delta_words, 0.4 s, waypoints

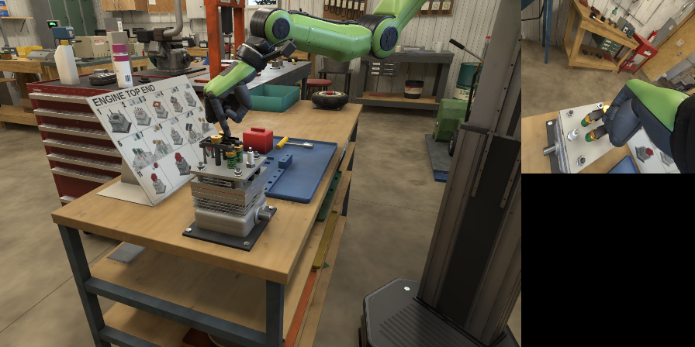R -69 199 647, 0 100 0, -92 0 -38, 0, tips 21 44 80, 18 48 125, 6 43 75, -10 40 66. Base. Camera 1240, 0 42 91, 100 1 0

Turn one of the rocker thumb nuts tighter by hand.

R left 10 down 6 near 8 ccw 1t500500501i499500500m500500500r500500500 B500500500
